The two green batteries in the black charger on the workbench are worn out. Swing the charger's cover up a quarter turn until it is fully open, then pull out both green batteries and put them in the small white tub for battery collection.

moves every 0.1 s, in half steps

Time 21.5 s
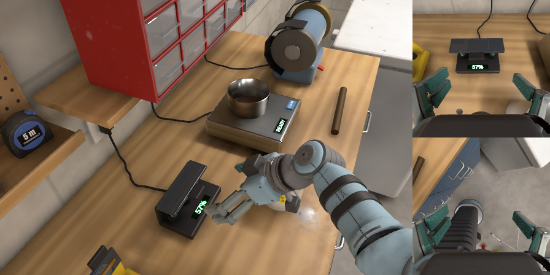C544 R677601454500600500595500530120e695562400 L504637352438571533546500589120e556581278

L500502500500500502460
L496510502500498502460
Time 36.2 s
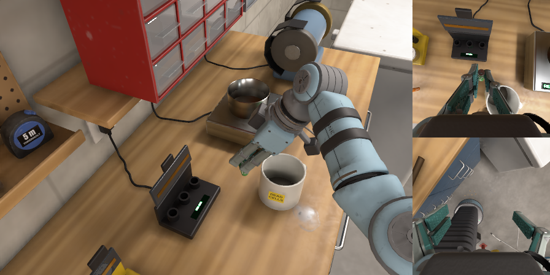C544 R677601454500600500595500530120e695562400 L516621361458589517536499593012e553582294

L590492537494502478500
L578502533496502484500
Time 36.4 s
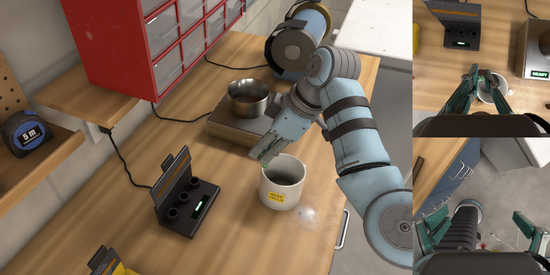C544 R677601454500600500595500530120e695562400 L526619365465593516537498593012e556587301

L559508524497502490500
L538506514
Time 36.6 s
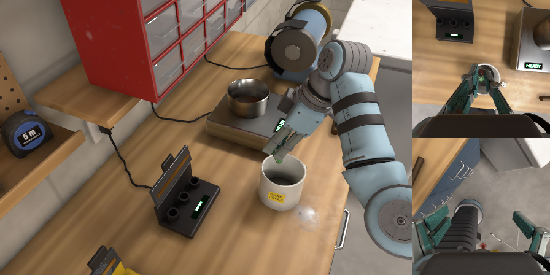C544 R677601454500600500595500530120e695562400 L533620368469594515537498593012e560591306

L521504508
L510504503500500498500
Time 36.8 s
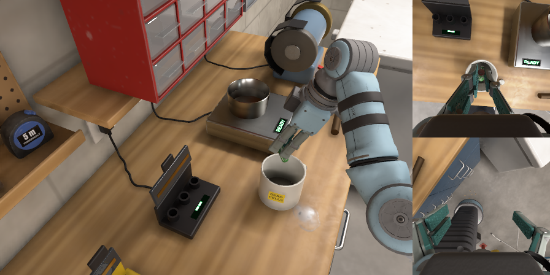C544 R677601454500600500595500530120e695562400 L535621369469594515538498593012e562593307

L506502501
hold
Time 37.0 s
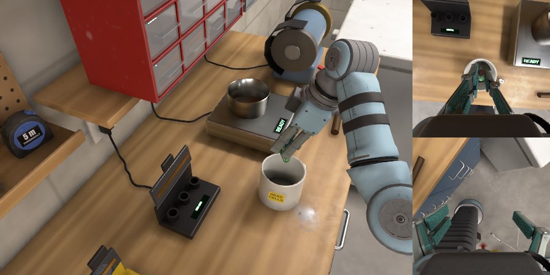C544 R677601454500600500595500530120e695562400 L536621369470594515538498593012e562594308

L502500500
hold
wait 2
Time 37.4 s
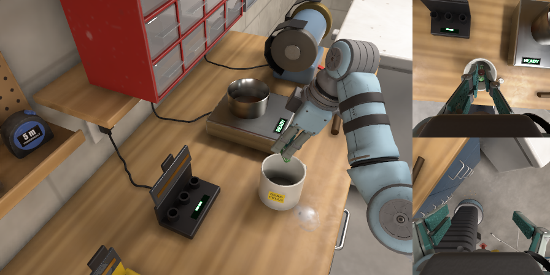C544 R677601454500600500595500530120e695562400 L536621369470594515538498593012e562594308

L500512500496504498500
L502526500492508497500
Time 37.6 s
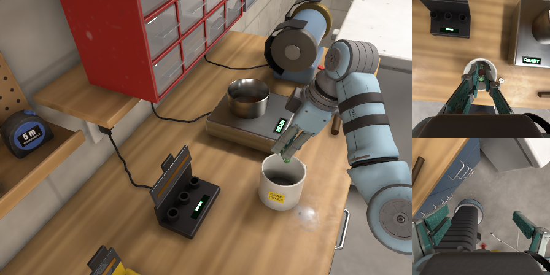C544 R677601454500600500595500530120e695562400 L536622369471595514539499592012e563594308

L504540498486512497500
L504550496482516496500
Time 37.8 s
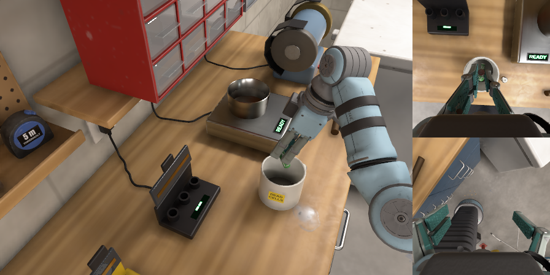C544 R677601454500600500595500530120e695562400 L537627369473596510543503590012e565596310

L504554496479516494500
L504556498480516496500
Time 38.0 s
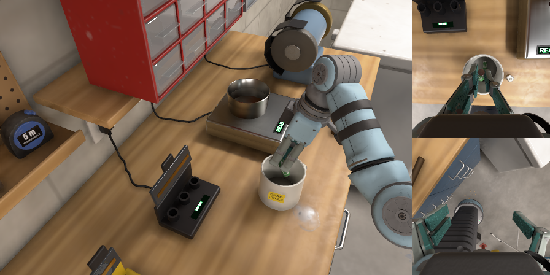C544 R677601454500600500595500530120e695562400 L537633369476597504549508587012e567598312

L502554498480516498500
L502546496484516498500
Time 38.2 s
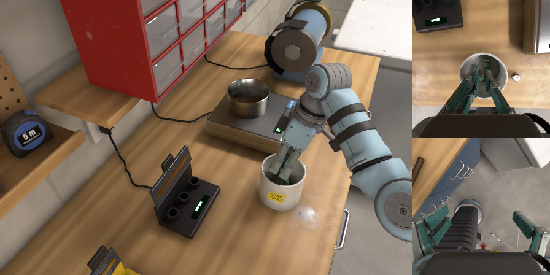C544 R677601454500600500595500530120e695562400 L537639369477597498554514583012e570599316

L500540496486514497500
L500534496488512499500
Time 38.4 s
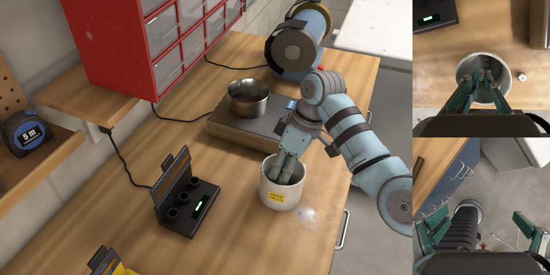C544 R677601454500600500595500530120e695562400 L537644368479597493559518579012e572600318

L500524498492508501500
L500518498494506501500
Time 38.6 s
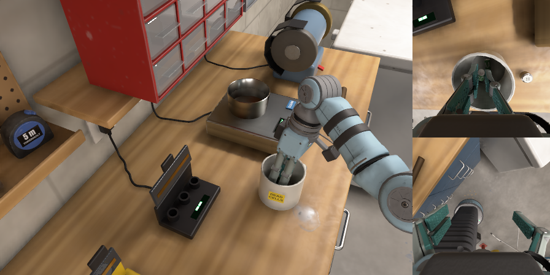C544 R677601454500600500595500530120e695562400 L537647368478597491562521576012e574601319

L500508498
L500504500500502500510
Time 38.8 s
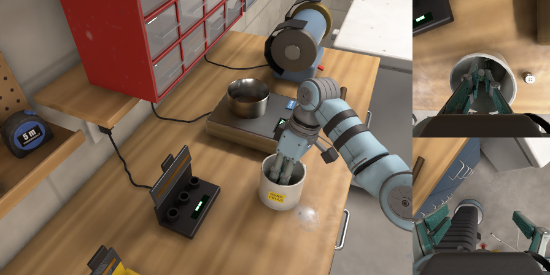C544 R677601454500600500595500530120e695562400 L537648368478597490562522575012e574601320

L500502500500500500509
hold
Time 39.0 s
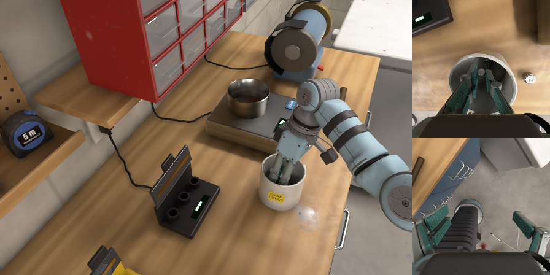C544 R677601454500600500595500530120e695562400 L537649368478597490563522575021e574601320

hold
hold
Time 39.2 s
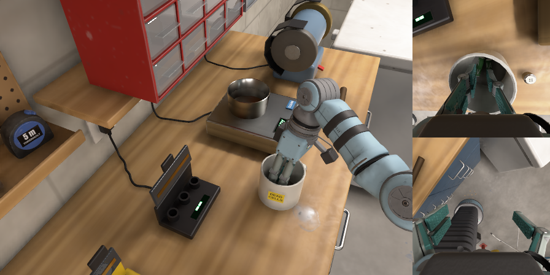C544 R677601454500600500595500530120e695562400 L537649368478597490562522575021e574601320

hold
L502484500504496500500
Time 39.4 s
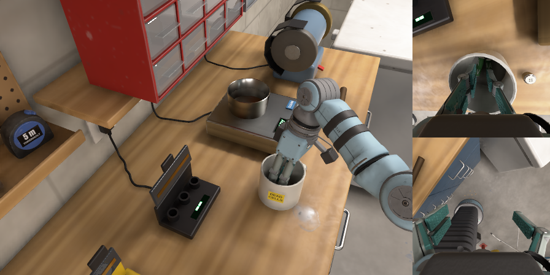C544 R677601454500600500595500530120e695562400 L537649368478597490562522575021e574601320

L502468502510492501500
L502450502516486502500
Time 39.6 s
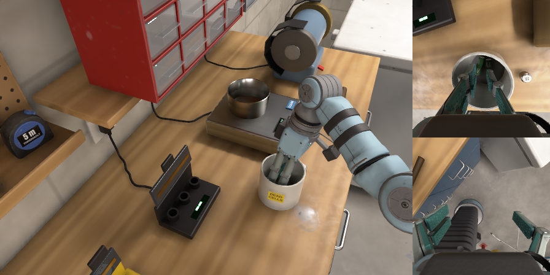C544 R677601454500600500595500530120e695562400 L537645368478597492560520577021e573600318

L502436502522480504500
L500430502525478506500
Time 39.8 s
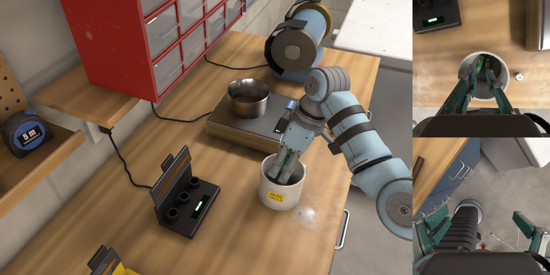C544 R677601454500600500595500530120e695562400 L537638368477597499554514583021e570599315

L496428502527478505518
L488426501524480504500
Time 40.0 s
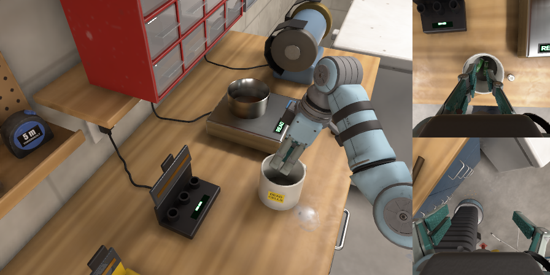C544 R677601454500600500595500530120e695562400 L537630369474596507547506588023e566597311

L480424498520480504540
L467432493514486503540
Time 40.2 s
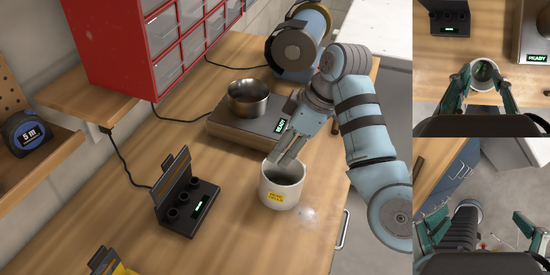C544 R677601454500600500595500530120e695562400 L535621369471595513540500592054e562593308

L459448488506496501540
L465464489500500500540
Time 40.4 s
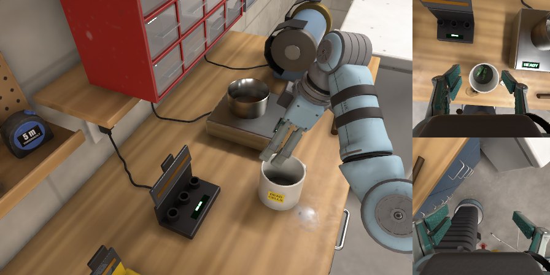C544 R677601454500600500595500530120e695562400 L530616367470594515538497592092e557588305

L475476492500500500528
L487490495
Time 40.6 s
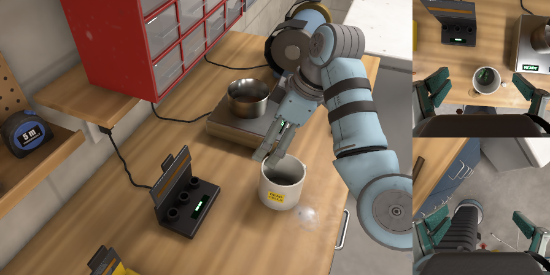C544 R677601454500600500595500530120e695562400 L527613367470594515538497592120e555585305

L496494498
hold
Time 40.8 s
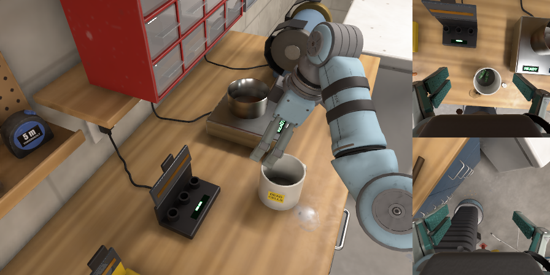C544 R677601454500600500595500530120e695562400 L527612366470594515538497592120e554584304

L500498500
hold
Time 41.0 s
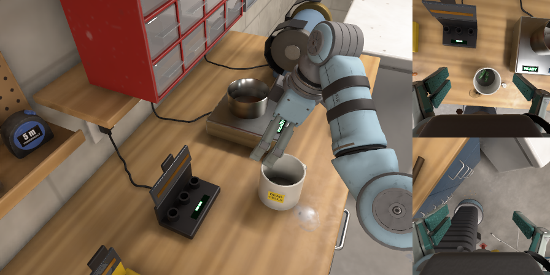C544 R677601454500600500595500530120e695562400 L527612366470594515538497592120e554584304

hold
hold
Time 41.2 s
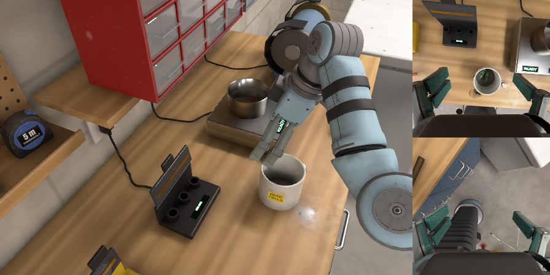C544 R677601454500600500595500530120e695562400 L527612366470594515538497592120e554584304

hold
hold
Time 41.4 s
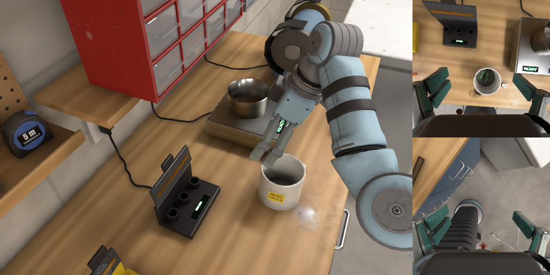C544 R677601454500600500595500530120e695562400 L527612366470594515538497592120e554584304

hold
hold
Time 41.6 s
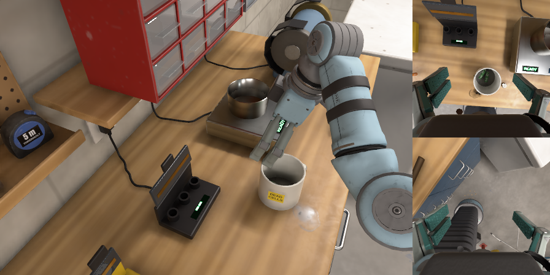C544 R677601454500600500595500530120e695562400 L527612366470594515538497592120e554584304

done
